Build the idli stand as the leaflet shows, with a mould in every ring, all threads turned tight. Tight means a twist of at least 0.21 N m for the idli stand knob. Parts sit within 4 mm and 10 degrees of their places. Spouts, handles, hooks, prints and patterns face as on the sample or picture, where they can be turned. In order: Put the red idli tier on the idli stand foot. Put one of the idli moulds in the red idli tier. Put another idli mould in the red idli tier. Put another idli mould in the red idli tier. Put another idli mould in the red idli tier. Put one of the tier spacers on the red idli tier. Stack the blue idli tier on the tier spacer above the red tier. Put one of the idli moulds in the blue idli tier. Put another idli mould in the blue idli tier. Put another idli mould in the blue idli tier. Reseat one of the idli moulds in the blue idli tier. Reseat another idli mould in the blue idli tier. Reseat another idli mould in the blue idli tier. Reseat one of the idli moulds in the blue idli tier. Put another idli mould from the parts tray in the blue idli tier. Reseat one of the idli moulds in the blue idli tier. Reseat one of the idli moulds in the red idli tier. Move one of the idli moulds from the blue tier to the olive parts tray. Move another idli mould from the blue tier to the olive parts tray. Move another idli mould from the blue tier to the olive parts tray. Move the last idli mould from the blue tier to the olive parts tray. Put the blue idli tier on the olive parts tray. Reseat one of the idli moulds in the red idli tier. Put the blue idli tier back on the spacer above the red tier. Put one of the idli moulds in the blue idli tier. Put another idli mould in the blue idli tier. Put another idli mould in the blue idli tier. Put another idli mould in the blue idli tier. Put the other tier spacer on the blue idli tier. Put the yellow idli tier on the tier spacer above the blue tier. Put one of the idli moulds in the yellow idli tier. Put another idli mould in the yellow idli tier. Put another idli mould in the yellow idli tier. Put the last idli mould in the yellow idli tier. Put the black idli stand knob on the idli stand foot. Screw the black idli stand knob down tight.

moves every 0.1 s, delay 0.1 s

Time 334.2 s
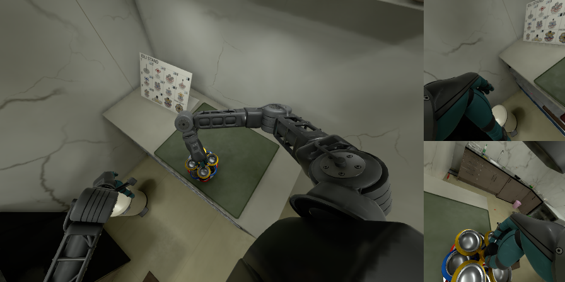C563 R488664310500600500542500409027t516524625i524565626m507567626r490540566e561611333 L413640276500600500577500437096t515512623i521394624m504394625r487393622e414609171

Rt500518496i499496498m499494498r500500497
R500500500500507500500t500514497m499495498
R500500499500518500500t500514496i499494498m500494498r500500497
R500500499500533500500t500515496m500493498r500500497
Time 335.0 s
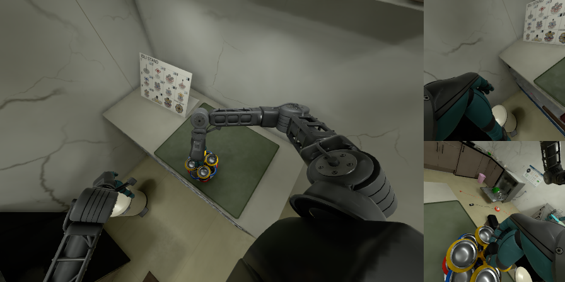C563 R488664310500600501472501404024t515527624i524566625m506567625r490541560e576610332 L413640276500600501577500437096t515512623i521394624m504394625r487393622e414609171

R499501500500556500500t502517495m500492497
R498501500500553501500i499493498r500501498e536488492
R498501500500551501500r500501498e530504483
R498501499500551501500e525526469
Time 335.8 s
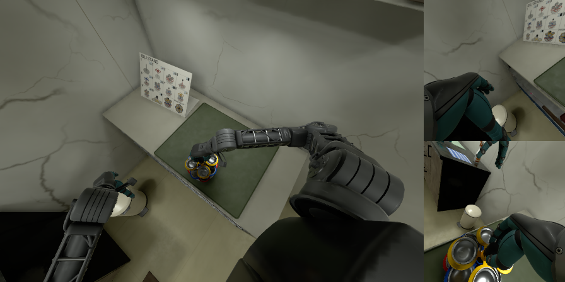C563 R487664310500600499402501520024t515527624i524565625m507567625r490542556e601617316 L413641276500600500577500437096t515512623i521394624m504394625r487393622e414610171

R499501502500561500500
R499501502501561499500t502517496i499494499m499494498r500501500
R500501502501554499500t501508498i499497499m500497499
R500500502501543499500t499500500i500501500m500501500r500499500
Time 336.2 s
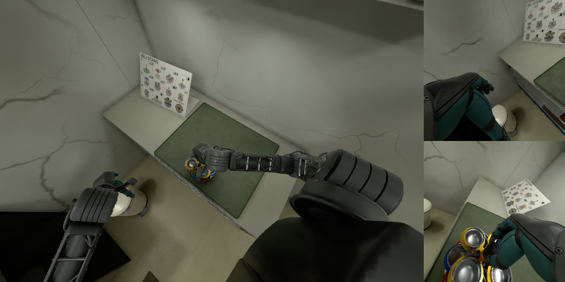C563 R487664310499600499448500585024t515526624i524565625m506566625r490543556e591637294 L413641276500600500577500437096t515512623i521394624m504394625r487393622e414609171

R500500502500520499500t500498500i500503500m500503500r500499500
R500500501500494499500t500497500i500505500m500505500e504497509
R501500501500469499500t501497500
R501500500501451499500
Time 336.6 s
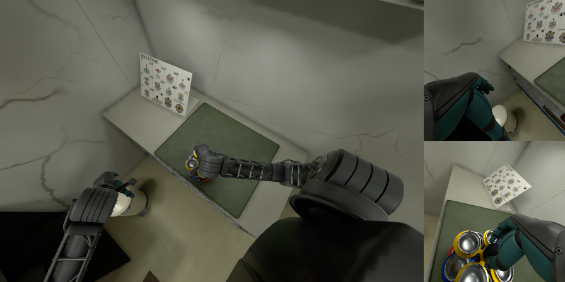C563 R487664311499600499463500593032t515522625i524569625m506570625r490542556e583643286 L413640276500600500577500437096t515512623i521394624m504394625r487393622e414609171

R500500499500442500500
R500500498500439500500e537448557
R500500499499440500500i500501500r500499504
R500499499499442500500r500499505
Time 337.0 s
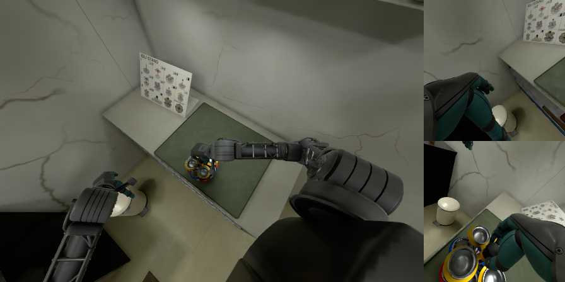C563 R487664310501600501408500540035t515521625i524570625m506572625r490542556e598628305 L413640276500600501577500437096t515512623i521394624m504394625r487393622e414609171

R500499499499444501500i500502500m500501500r500500507
R500499499499445501500r500499506e488459541
R500499500499446500500r500499505e477465538
R500499502499447500500e470481527
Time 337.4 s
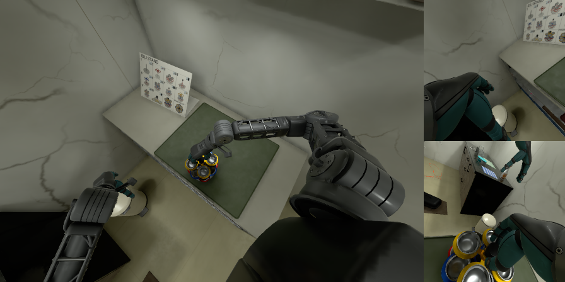C563 R487664310501600501406501465036t515521625i524572625m506572625r490541564e599610324 L413641276500600500577500437096t515512623i521394624m504394625r487393622e414609171

R500500501499445500500
R500500498499442500500
R499500498499440500500
R500499499499439500500
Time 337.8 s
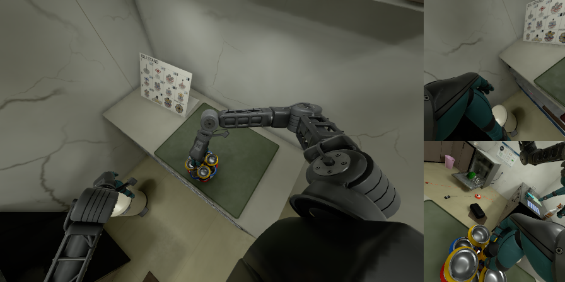C563 R488665310500600501456501410036t515521625i524572625m506573625r490540566e586608331 L413641276500600500577500437096t515512623i521394624m504394625r487393622e414610171

R500500499500440499500t500506499i500497500m500496500
R500499500500449499500
R500499500500462499500t500505500i500496500m500495500
R500500500500478499500t499499500i500497500m500495500
